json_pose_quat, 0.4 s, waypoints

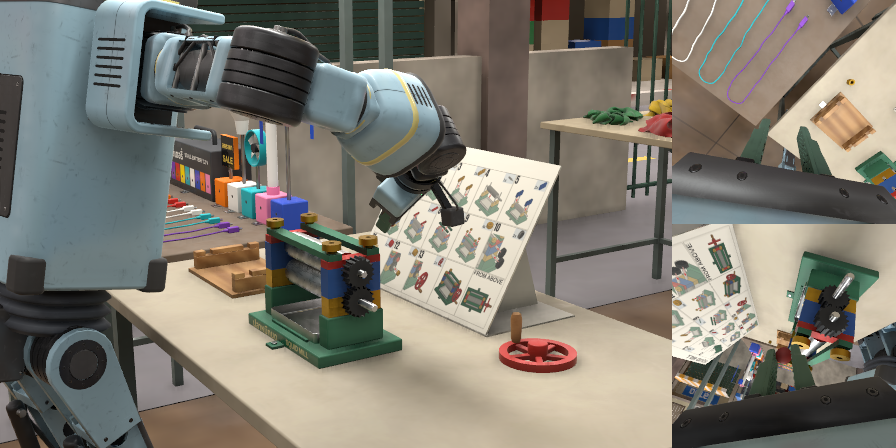R 283 -418 216, 31 68 -66, -90 -2 -44, 20. L 400 361 318, 0 -1 -100, 26 -96 0, 38. Base. Camera -761 -1410 544, 67 71 -23, 73 -69 -2
{"right": {"position": [0.283, -0.418, 0.216], "rotation": [0.396, -0.705, 0.579, 0.104], "gripper": 0.020}, "left": {"position": [0.400, 0.361, 0.318], "rotation": [0.002, 0.991, 0.133, -0.002], "gripper": 0.038}, "base": [0.000, 0.000, 0.000]}

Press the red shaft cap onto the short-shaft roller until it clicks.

{"right": {"position": [0.227, -0.451, 0.160], "rotation": [0.499, -0.635, 0.577, 0.121], "gripper": 0.000}, "left": {"position": [0.400, 0.361, 0.319]}}
